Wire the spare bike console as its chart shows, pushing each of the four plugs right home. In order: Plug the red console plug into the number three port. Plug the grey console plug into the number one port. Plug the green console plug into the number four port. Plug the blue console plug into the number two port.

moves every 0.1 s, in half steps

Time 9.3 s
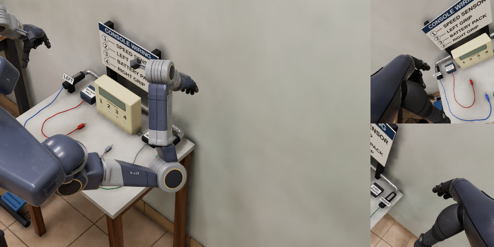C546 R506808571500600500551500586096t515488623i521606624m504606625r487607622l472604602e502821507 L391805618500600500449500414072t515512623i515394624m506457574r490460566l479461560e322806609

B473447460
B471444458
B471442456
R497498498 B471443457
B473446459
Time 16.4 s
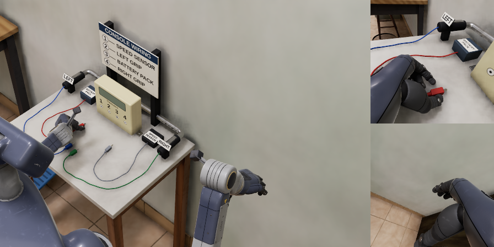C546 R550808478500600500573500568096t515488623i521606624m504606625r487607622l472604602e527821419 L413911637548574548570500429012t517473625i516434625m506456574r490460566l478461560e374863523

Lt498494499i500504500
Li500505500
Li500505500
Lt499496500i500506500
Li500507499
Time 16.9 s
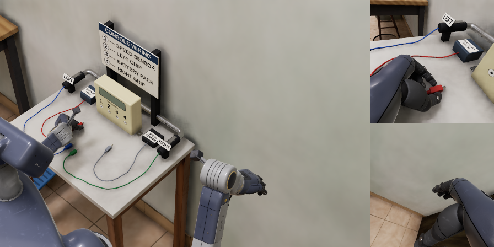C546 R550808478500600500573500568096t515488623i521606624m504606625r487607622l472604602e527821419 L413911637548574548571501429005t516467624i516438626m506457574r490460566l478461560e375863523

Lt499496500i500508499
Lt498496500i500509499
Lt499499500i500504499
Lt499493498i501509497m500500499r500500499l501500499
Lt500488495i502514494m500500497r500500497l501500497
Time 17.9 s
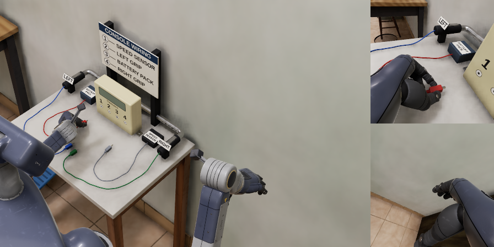C546 R550808479500600500573500568096t515488623i521606624m504606625r487607622l472604602e528821419 L417906636547574548571500430000t516465624i516442626m506456569r490460561l479461555e376863523

L572454476500484500500t501492498i502510497m500500497r500500497l500500498e526492522
L588474474500482500500t501490497i502511497m500500497l500499498e539488531
L593492481500484500500t501488496i502513496m500500497r500499498l500499498e550482541
L586500490500486500500t501492498i501508498m500500497
L564500504t501493498i501507498m500499498r499498499l500499499
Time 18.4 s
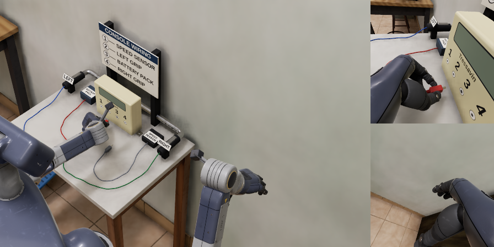C546 R550808479500600500573500568096t515488623i521606624m504606625r487607622l472604602e527821419 L441900631539574554581500442001t516465624i516442626m507456564r491460557l479460552e386860531

L539498511m500499500r499498500l500499500
L516498509i501509497m500500501
L503498502i501508497
hold
hold
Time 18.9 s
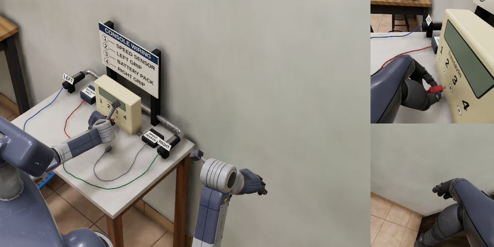C546 R550808479500600500573500568096t515488623i521606624m504606625r487607622l472604602e527821419 L445900633539574554581500442002t516465624i516442626m507456565r490458557l478459552e391857535

Ll500500501
hold
hold
L497498498
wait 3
L500498500504502498500
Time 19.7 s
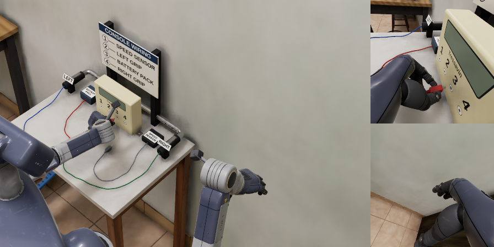C546 R550808479500600500573500568096t515488623i521606624m504606625r487607622l472604602e527821419 L445900633539574554581500442002t516465624i516442626m507456565r490458558l478459553e390857535

L502498501506508495500
L503498502506510495500
L503498502505510496500
L503498502504506498500
L502500504
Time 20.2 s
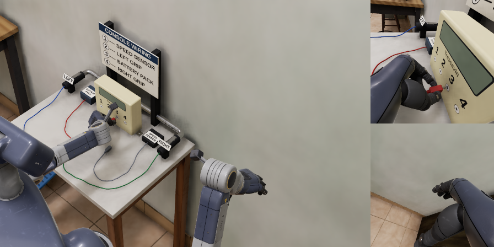C546 R550808479500600500573500568096t515488623i521606624m504606625r487607622l472604602e527821419 L446899634545570555577500436002t516465624i516442626m507456565r490458558l478459553e388858533

L504500505
L504498505
Lt502492498
Lt503490497i501509497l501500499
Lt503489497i502511497m500500499r500499499
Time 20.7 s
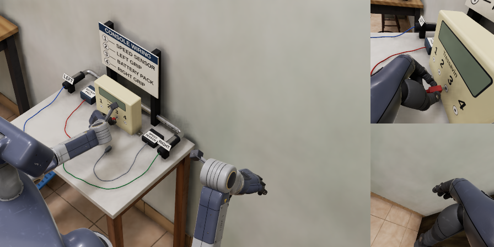C546 R549808479500600500573500568096t515488623i521606624m504606625r487607622l472604602e527821419 L446900635545570555577500436001t515465624i516442626m507456565r490458558l478459553e389858534

Lt503488496i502512496
Lt504486495i503514495m500499498r500499499l500500499
L500498497t504485495i503515494r500500499
L497496493500498500500
L499494492496490502500
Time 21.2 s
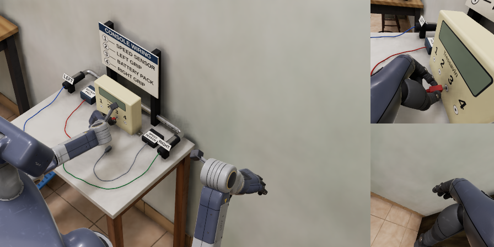C546 R550808479500600500573500568096t515488623i521606624m504606625r487607622l472604602e527821419 L446899634545570555577500437001t516464624i517442626m507455563r490457556l478459551e389858534

L503490490492482504500t501490497i500511497
L503490492495486504500t501492498i500509498
Lt501494498i500507498m500501501
Lr500500501l500500501
Lt501493498m500501502
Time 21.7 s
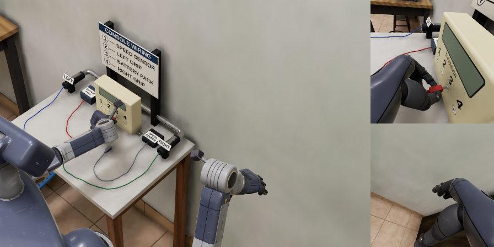C546 R550808479500600500573500568096t515488623i521606624m504606625r487607622l472604602e527821419 L447898633538573556583500444002t517465624i516441626m507455563r490457556l478459551e392856535

L497500498500502500500
L497500498500508500500
L497500498501512498500
L497500500501508498500
L500500503
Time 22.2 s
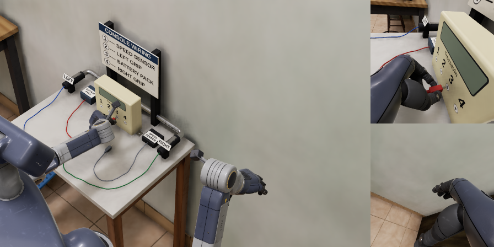C546 R550808479500600500573500568096t515488623i521606624m504606625r487607622l472604602e527821419 L446899633542573554579500439001t517465624i516441626m507456565r490457557l478459552e390858534

L502498504
L503498502
L502498501
hold
hold
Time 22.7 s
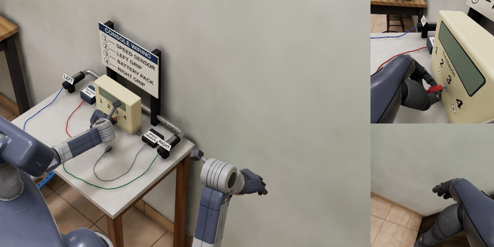C546 R550808479500600500573500568096t515488623i521606624m504606625r487607622l472604602e527821419 L447899634542573554579500439001t517465624i516441626m507456565r490457557l478459552e391857535

hold
L500496500t500491497i501509497m500500501r500501501l501500501
Lt501486496i503514495
L502496501t501484495i503517494m500499499r500500499l501500500
L505498504500496500500l500500499
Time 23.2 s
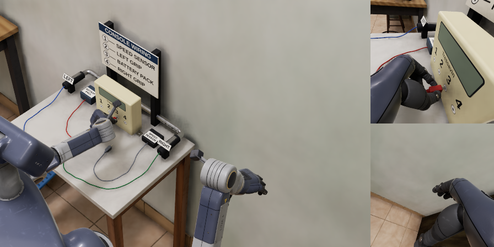C546 R550808479500600500573500568096t515488623i521606624m504606625r487607622l472604602e527821419 L447898634542573554579500439000t516464624i516442626m507456565r490458558l479459553e391857535

L508498503t502483494i503519493m500499498r500499498
L508498503501496498500t504479492i504522491l500500499
L506498505501496498500t504476490i504526488
L508498506500496500500t505473488i505529486
L508498506500496500500t506471486i507532484
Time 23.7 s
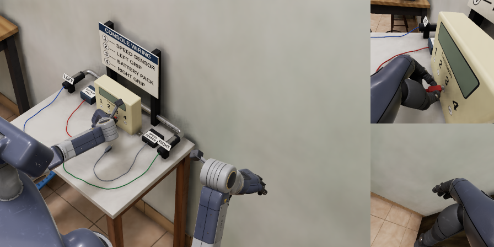C546 R549808479500600500573500568096t515488623i521606624m504606625r487607622l472604602e527821419 L448898635540573556582500442000t515463624i516442626m507455563r490457556l478459551e394855537

L511498505501496498500t507468484i507535481
L511500505501496498500
L511498508m500500499
L511498508500498500500
L514498508
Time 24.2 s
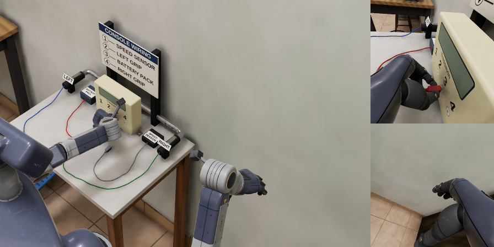C546 R549808478500600500573500568096t515488623i521606624m504606625r487607622l472604602e527821419 L448898636537573557584500446000t513462623i516441626m507455563r490457556l478459551e396854538

L516500509501502498500
L516500509
L514498505
L514498505
L514498508
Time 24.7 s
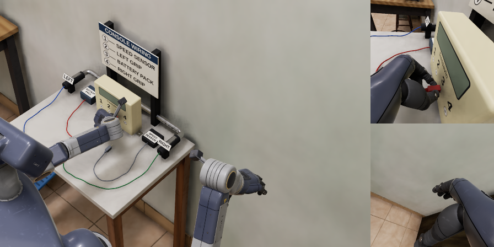C546 R549808478500600500573500568096t515488623i521606624m504606625r487607622l472604602e527821419 L449898636536573558585500447000t513462623i516441626m507455562r490457556l478459551e398853539

L510498510501504498500
L504498505501512498500t506470485
L497500500501516498500e470510493
L497500500501512498500
hold
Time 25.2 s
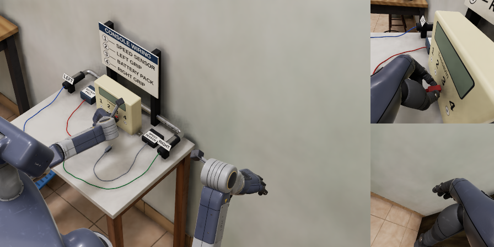C546 R550808479500600500573500568096t515488623i521606624m504606625r487607622l472604602e527821419 L449898636541573555580500440000t514462623i516441626m507455562r490457556l478459551e393854538

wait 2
Lt503476489i505527487
Lt501491497i502510497
Lt500501500i500499500
Lt500502500i499498500
Lt500503500i499497500
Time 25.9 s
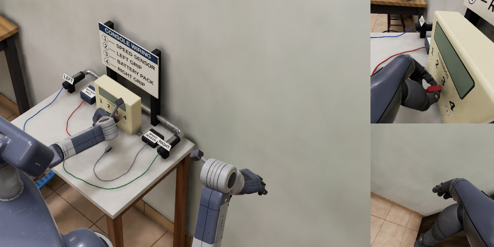C546 R550808479500600500573500568096t515488623i521606624m504606625r487607622l472604602e528821419 L449898636542573555580499440003t514465624i516439626m507455562r490457556l478459551e393854538

Lt500504500i499497500
Lt501505500i500496499m500501505r500501502l500501502
Li500498499m500501504r500502506l501502505
Lt501502501m500501507r500501504l500501504
Lm499500504
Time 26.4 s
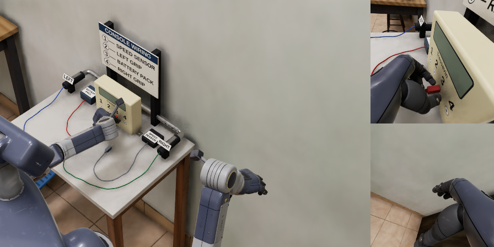C546 R550808479500600500573500568096t515488623i521606624m504606625r487607622l472604602e527821419 L449898636542573555580499440010t515470624i515435625m507456567r490459561l478460555e393854538

L498496496t501503500i500497500m499499504r500500502l500500502
L489484485m500500502
L481470469503500500500t500503500m500500502
L476468441507500497500m500500502r500500502l500500502
L475474418509498494500m500500502
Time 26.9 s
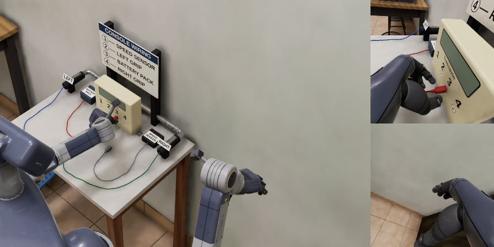C546 R550808479500600500573500568096t515488623i521606624m504606625r487607622l472604602e527821419 L446894630542571556580500440015t515474624i515432625m506456572r490459563l478461558e388859531

L479490403509496494500r500500502
L485506401509496494500m500500501l501500501
L489528406510496493500m500500501r500501501
L491544417510498493500r500501501
L493546438508498496500
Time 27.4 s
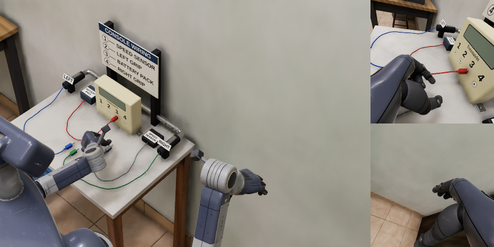C546 R550808479500600500573500568096t515488623i521606624m504606625r487607622l472604602e527821419 L442896607544564563582500442015t515474624i515432625m506456574r490460565l479461559e382869506

L495540462
L497526483501500498500
hold
hold
hold
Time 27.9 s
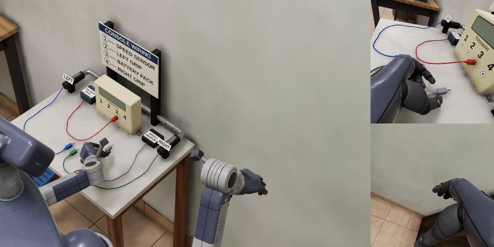C546 R550808479500600500573500568096t515488623i521606624m504606625r487607622l472604602e527821419 L441903600545562564582500443015t515474624i515432625m506456574r490460566l479461559e382870500

L502502511492500504500
L506508522486500509500
L509514529482500512500e507486572
L508520530482500512500
L504522522487500508500
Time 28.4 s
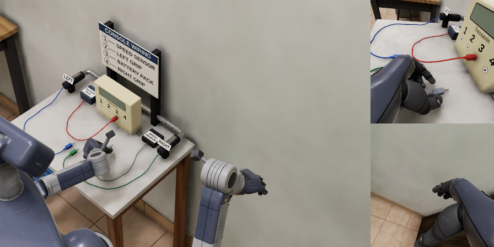C546 R550808479500600500573500568096t515488623i521606624m504606625r487607622l472604602e527821419 L443906606539572557582500443015t515474624i515432625m506456574r490460566l479461559e383867513

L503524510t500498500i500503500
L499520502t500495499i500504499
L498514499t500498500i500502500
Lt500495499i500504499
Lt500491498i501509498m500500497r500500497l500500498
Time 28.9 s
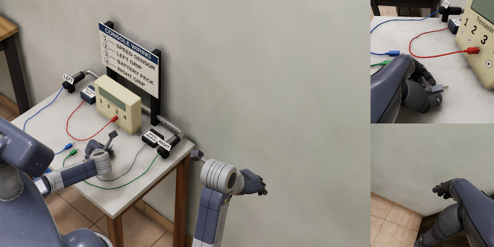C546 R550808478500600500573500568096t515488623i521606624m504606625r487607622l472604602e527821419 L444911607539574555582500443010t516470624i515435625m506456574r490460566l479461559e385866516

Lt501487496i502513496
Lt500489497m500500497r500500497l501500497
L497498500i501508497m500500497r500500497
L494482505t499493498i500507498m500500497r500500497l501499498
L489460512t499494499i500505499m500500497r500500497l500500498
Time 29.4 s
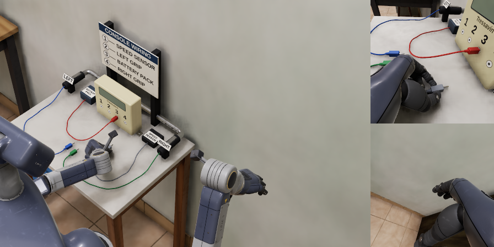C546 R550808479500600500573500568096t515488623i521606624m504606625r487607622l472604602e527821419 L443910607538574555582500443001t516465623i516441624m507456569r490460561l479460556e384866516

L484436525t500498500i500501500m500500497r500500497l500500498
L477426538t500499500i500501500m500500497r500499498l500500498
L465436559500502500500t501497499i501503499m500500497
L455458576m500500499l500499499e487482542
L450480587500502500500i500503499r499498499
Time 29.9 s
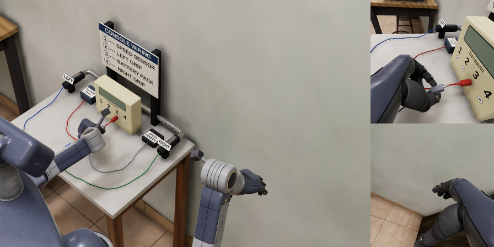C546 R550808478500600500573500568096t515488623i521606624m504606625r487607622l472604602e527821419 L436894621539575554581500442002t516466623i516441624m507456565r491459558l479460553e383864522

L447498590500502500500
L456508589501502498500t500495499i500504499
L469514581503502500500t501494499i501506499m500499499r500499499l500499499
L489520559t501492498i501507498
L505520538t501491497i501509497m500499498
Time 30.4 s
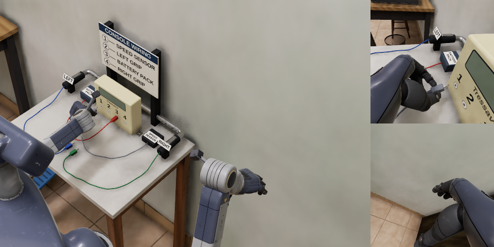C546 R550808479500600500573500568096t515488623i521606624m504606625r487607622l472604602e527821419 L427897643540574554580500441002t516465624i516441625m507455564r490457557l478458552e383857535

L507512517500500500500t501490497i502510497r500500499l500500499
Li502511496
Lt501491497i502509497
Lt500495499i500505499
L500498497t501497499i500503499m500501501
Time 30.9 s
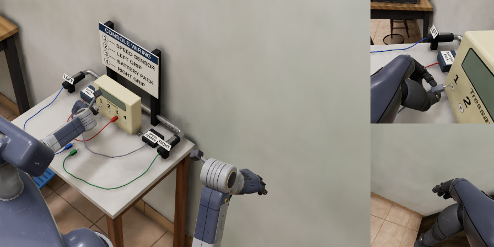C546 R550808479500600500573500568096t515488623i521606624m504606625r487607622l472604602e527821419 L428899646540574554580500441002t516465624i516441625m507455563r490457556l478458551e385855537

Lr500500501l501500501
Lm500501502
L501498498t500495499i500505499
hold
L500498497
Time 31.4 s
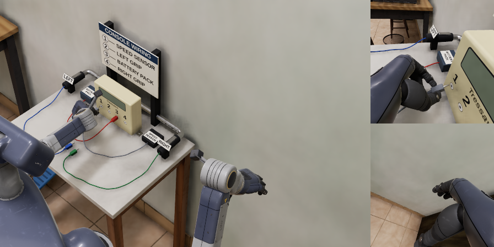C546 R550808479500600500573500568096t515488623i521606624m504606625r487607622l472604602e527821419 L428899646540574554580500441002t516465624i516441625m507456565r490457557l479458552e385855537

hold
hold
L498498499501504498500
L500498500501508498500
L499498502501510498500
